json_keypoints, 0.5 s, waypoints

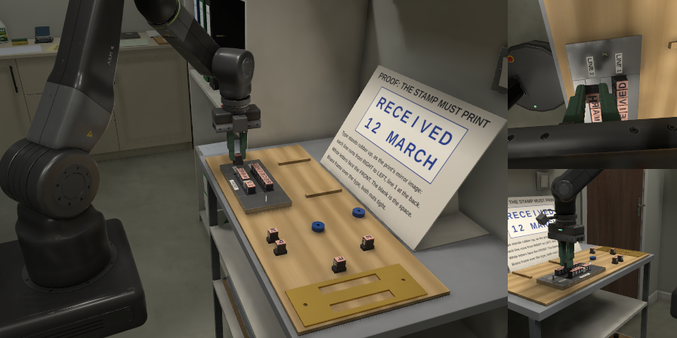R 477 201 78, 1 -1 -100, 99 -13 1, 17. Base. Camera 108 -727 554, 36 81 -46, 91 -41 0
{"arm": {"points": [476.5, 201.6, 197.8, 458.7, 203.4, 77.6, 495.8, 198.6, 77.9]}, "base": [0.0, 0.0, 0.000]}

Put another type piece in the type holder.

{"arm": {"points": [476.6, 202.4, 197.3, 461.1, 203.1, 77.2, 493.3, 199.7, 77.4]}, "base": [0.1, 0.0, 0.000]}
